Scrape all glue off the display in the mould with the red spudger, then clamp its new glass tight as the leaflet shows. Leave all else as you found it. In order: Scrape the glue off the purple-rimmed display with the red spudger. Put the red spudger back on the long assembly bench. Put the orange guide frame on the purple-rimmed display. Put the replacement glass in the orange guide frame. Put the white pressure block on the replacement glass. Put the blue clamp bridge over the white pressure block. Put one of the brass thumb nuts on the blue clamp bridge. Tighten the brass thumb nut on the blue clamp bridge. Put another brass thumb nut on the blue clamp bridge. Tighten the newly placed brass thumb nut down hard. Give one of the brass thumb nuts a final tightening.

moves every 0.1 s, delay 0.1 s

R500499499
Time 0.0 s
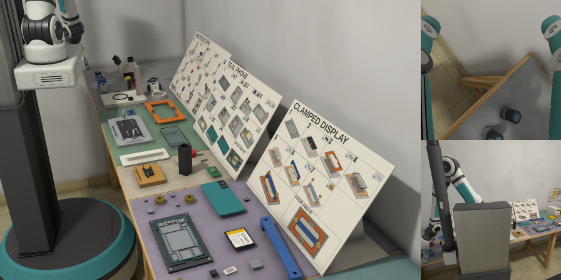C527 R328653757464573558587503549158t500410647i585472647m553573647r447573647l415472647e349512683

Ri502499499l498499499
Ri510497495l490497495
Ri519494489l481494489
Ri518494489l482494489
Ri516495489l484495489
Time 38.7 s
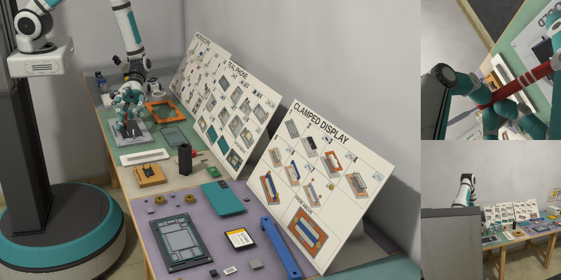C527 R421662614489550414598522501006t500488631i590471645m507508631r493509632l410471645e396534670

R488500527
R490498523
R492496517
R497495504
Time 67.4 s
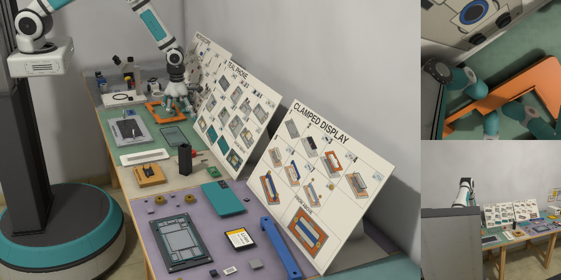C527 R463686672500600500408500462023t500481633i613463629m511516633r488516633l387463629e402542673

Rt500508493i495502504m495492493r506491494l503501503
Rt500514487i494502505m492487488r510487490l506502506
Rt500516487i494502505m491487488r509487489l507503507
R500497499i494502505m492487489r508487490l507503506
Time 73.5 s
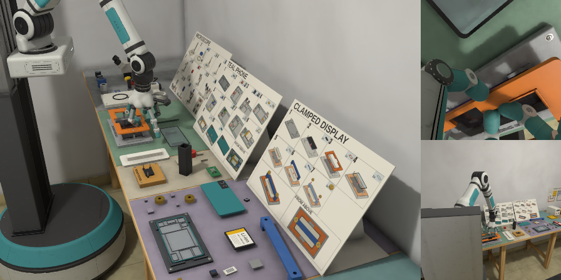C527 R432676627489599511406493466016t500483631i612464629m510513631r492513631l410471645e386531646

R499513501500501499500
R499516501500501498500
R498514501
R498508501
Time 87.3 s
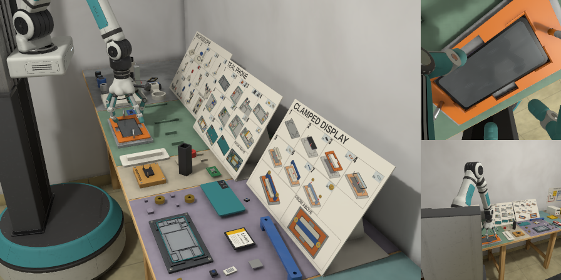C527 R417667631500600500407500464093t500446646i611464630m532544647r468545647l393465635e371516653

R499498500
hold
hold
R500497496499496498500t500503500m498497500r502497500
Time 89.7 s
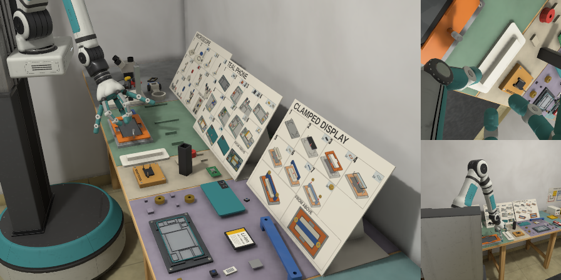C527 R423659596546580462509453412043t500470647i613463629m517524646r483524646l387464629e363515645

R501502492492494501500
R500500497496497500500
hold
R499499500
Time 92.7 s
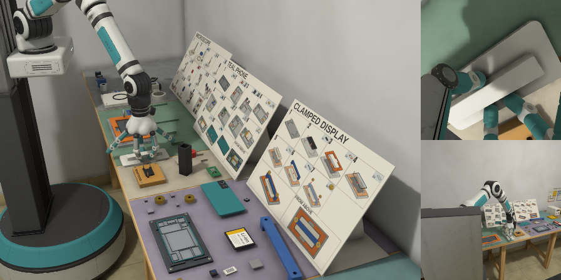C527 R441681578500600500536500407031t500477646i613463629m514519646r486519646l387464629e386547624

Rm498497500r502497500
Rm497497500r502497500
Rm497497500r503497500
Rm497497500r503497500
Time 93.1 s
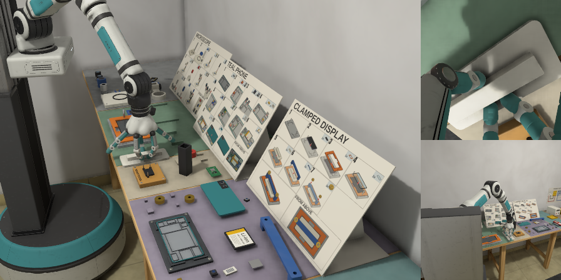C527 R441682577500600500536500407024t500476646i613463629m511515646r489515646l387464629e386547624

Rm497496500r503497500
Rm501500500r500501500
Rt500508497i499501501m497495497r503495497l502501502
Rt500516492i496501504m493490493r507490493l506502505
Rt500521488i494502506m489485489r510485489
R499499501t500519489i494502505l506502505
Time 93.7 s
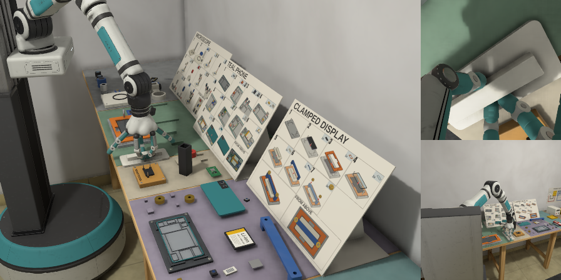C527 R441682578500600500536500407019t500478646i610464631m509513646r491513646l391465632e386547624

R499496501i493502505m491485490l506502505
R499492501i494502505l506502505
R499489501i497501502r508486491l506502504
R499487501l506502504
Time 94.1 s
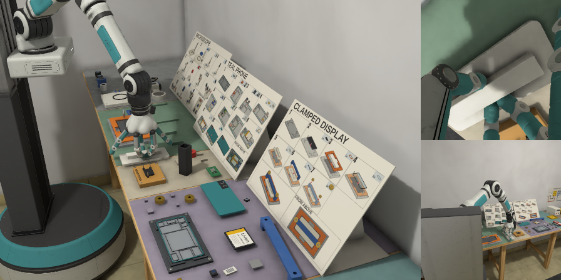C527 R441680578500600500536500407018t500478645i600467640m508513645r492513645l397467638e386546625

R499483501l507502504
R499479500i497501502l507502504
R499479500i496501502l507502504
R499483501m492485490l506502503
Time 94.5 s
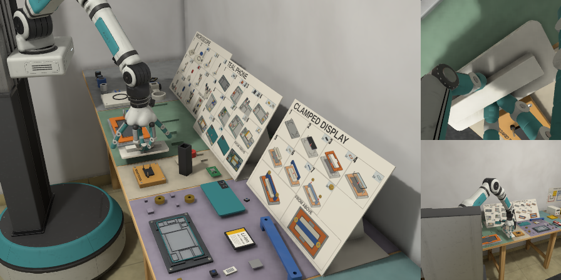C527 R441673578500600500536499407018t500478645i599468641m508513645r492513645l405469642e384541626

R499490501i497501502l505501502
Ri496501502
hold
hold
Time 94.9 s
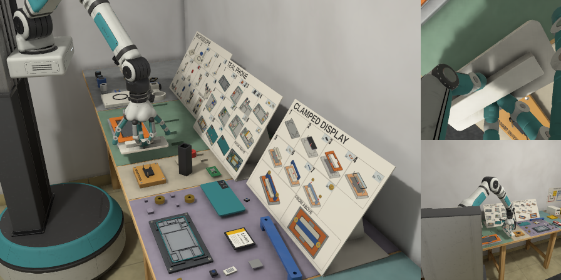C527 R441669578500600500536500407018t500478645i594469643m508513645r492513645l411471645e382539627

R497494504498497497500t500519489i498501501r507485491
R496490509495494494500
R494485513491492491500
R492483516489489489500
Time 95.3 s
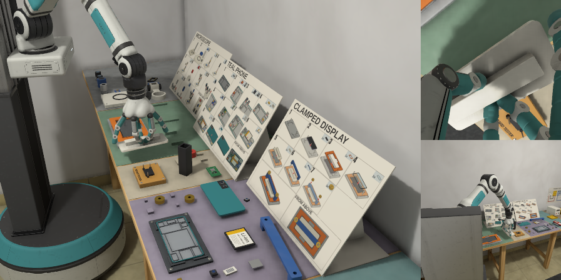C527 R440667580507600494541492409018t500478645i591470644m508513645r491512645l411471645e380535630

R491481519488487489500
R491482520488486490500i499501500m493485490
R491485521488485491500
R490488523489484494500i498501500
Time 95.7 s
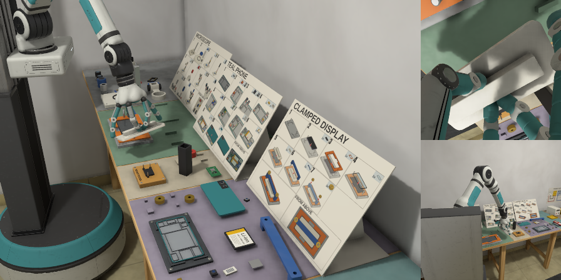C527 R437659588526595480555469423018t500478645i590471645m508512645r491512645l411471645e372522639

R489490524490482497500
R489493526491481500500
R488497527493481503500
R488499528493480504500
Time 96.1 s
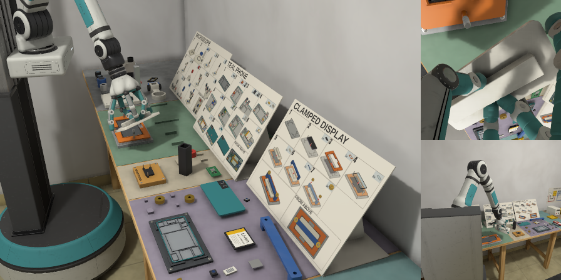C527 R433656598535590475573457447018t500478645i589472645m508512645r492512645l411471645e365515646

R489499529493479504500
R489499529494479505500m494484491r506485491
R490500528495479506500
R490501527495479507500
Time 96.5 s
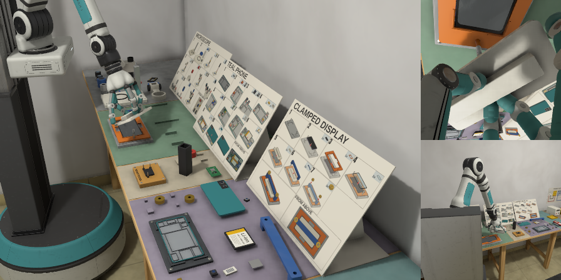C527 R428656611537590477588458478018t500478645i589472645m509512645r492512645l411471645e362512652

R491503525497481508500
R492504523499482510500
R492507522502482512500
R493508520505484514500
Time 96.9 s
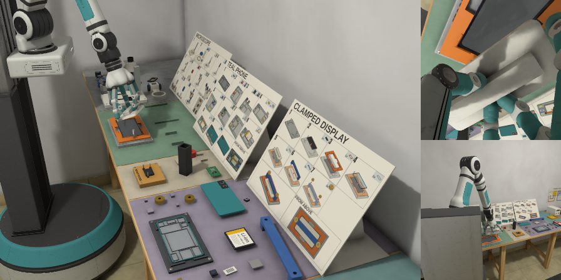C527 R423658621530594483595471507018t500478645i589472645m509512646r492512645l411471645e360510656

R494509519506484516500
R495509516506485517500
R496510513506488515500
R497511510505490511500
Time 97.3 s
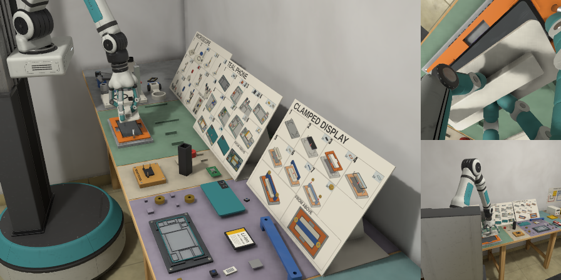C527 R420662630509600496596493528018t500478645i589472645m509512646r492512645l411471645e366513655

R497514506503494507500
R498517503502497503500
R498519501
R499518500500500500500
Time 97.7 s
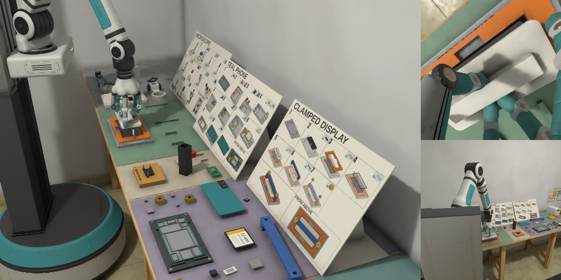C527 R419670632499600501593500536018t500478645i589472645m509512646r492512645l411471645e373518653

R499510500
R499502500
hold
hold
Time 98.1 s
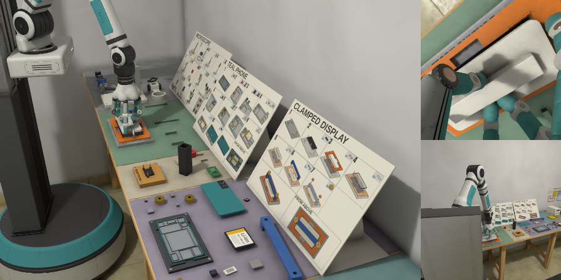C527 R419674632499600500593501536018t500478645i589472645m509512646r491512645l411471645e377521651

R500502499
R500506499
R500507500
R499506500
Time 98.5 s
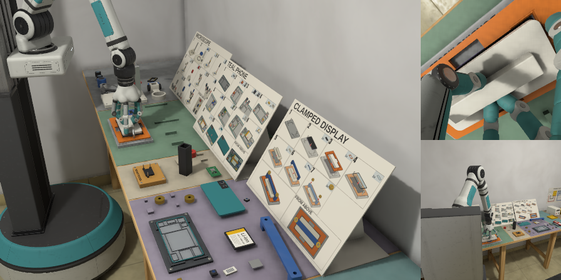C527 R420676632499600500593500536018t500478645i589472645m509512646r491512645l411471645e378522651

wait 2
Rm495484490r505485491
hold
Rt500515492m495488493r504489494
Rt500505498m498496498r501496498
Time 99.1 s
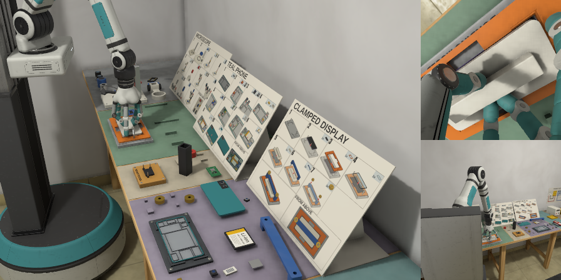C527 R419677632499600500593500536018t500478645i589472645m509512645r491512645l411471645e379523650

Rt500499500m500501500r500501500
hold
Rm501501500r500501500
Rt500500499r499500499
